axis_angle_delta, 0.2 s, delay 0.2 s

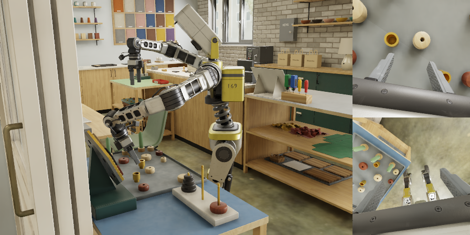R 465 -23 1183, 0 0 -100, 0 -100 0, 110. L 346 413 896, -36 -22 -91, -53 85 0, 67. Base. Camera -126 1788 1417, 19 -95 -23, -98 -19 -3

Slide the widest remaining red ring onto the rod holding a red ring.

right position: 0.0 0.0 0.0
left position: 6.5 -7.8 0.1; rotation: -0.06 -0.07 1.00 3.7
base: 0.0 0.0 0.0
